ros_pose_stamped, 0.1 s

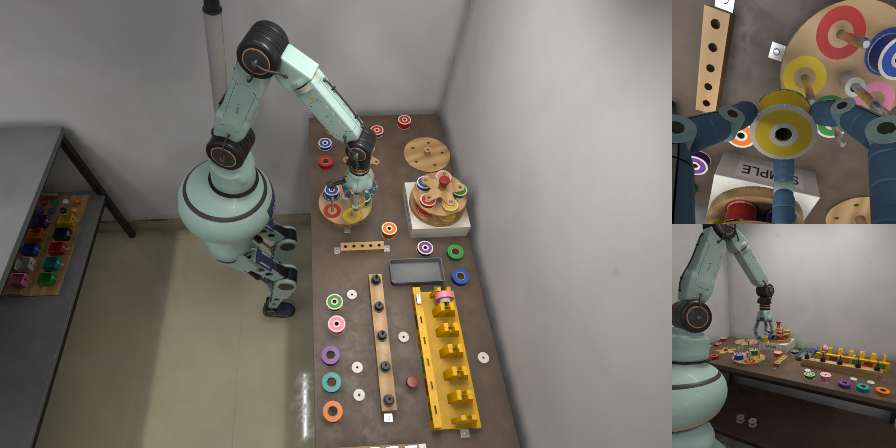R 355 -122 149, 0 0 -100, 21 98 0, 46, tips 0 -31 146, 27 15 146, -26 15 146. Base. Camera 242 -947 1290, 3 54 -84, 100 -5 0
pose: {position: {x: 0.3551, y: -0.1219, z: 0.1494}, orientation: {x: 0.103, y: 0.995, z: -0.002, w: 0.001}}
gripper: {position: 0.0457}
thumb: {thumb_x: 0.0000, thumb_y: -0.0315, thumb_z: 0.1460}
index: {index_x: 0.0268, index_y: 0.0151, index_z: 0.1461}
middle: {middle_x: -0.0263, middle_y: 0.0149, middle_z: 0.1461}
base: {forward: 0.0000, left: 0.0000, turn_left: 0.000}

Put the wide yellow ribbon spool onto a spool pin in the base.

pose: {position: {x: 0.3472, y: -0.0999, z: 0.1459}, orientation: {x: 0.127, y: 0.992, z: 0.002, w: -0.001}}
gripper: {position: 0.0311}
thumb: {thumb_x: 0.0000, thumb_y: -0.0197, thumb_z: 0.1419}
index: {index_x: 0.0099, index_y: 0.0056, index_z: 0.1394}
middle: {middle_x: -0.0109, middle_y: 0.0063, middle_z: 0.1396}
base: {forward: 0.0001, left: 0.0000, turn_left: 0.000}
